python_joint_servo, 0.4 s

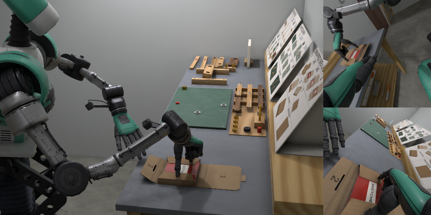R joints 34 24 -15 95 53 -82 -35, 545 -157 32, 2 1 -100, 57 82 2, 65, tips 16 -9 123, 15 98 126, 6 44 74, -10 40 66, -22 39 60. L joints 55 54 -74 127 58 -51 1, 359 39 4, 1 0 -100, -36 93 0, 30, tips 56 -104 75, 27 -143 97, 4 -154 102, -18 -145 97, -40 -123 85. Torso joints 233. Base. Camera 290 -1422 724, 13 93 -35, 99 -15 -2
right.servo_j([0.590, 0.417, -0.268, 1.655, 0.918, -1.431, -0.615])
right.gripper.move(0.065)
right.move_thumb(0.016, -0.009, 0.123)
right.move_index(0.015, 0.098, 0.126)
right.move_middle(0.006, 0.044, 0.074)
right.move_ring(-0.010, 0.040, 0.066)
right.move_little(-0.022, 0.039, 0.060)
left.servo_j([0.952, 0.940, -1.292, 2.212, 1.005, -0.898, 0.015])
left.gripper.move(0.030)
left.move_thumb(0.056, -0.104, 0.075)
left.move_index(0.027, -0.143, 0.097)
left.move_middle(0.004, -0.154, 0.102)
left.move_ring(-0.018, -0.145, 0.097)
left.move_little(-0.040, -0.123, 0.085)
torso.move(0.233)
base.move(0.000, 0.000, 0.000)

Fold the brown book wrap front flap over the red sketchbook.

right.servo_j([0.582, 0.417, -0.268, 1.652, 0.918, -1.425, -0.619])
right.gripper.move(0.062)
right.move_thumb(0.020, -0.008, 0.122)
right.move_index(0.016, 0.095, 0.127)
right.move_middle(0.007, 0.044, 0.074)
right.move_little(-0.021, 0.039, 0.060)
left.servo_j([0.968, 0.885, -1.282, 2.133, 1.014, -0.906, 0.014])
left.move_index(0.027, -0.144, 0.097)
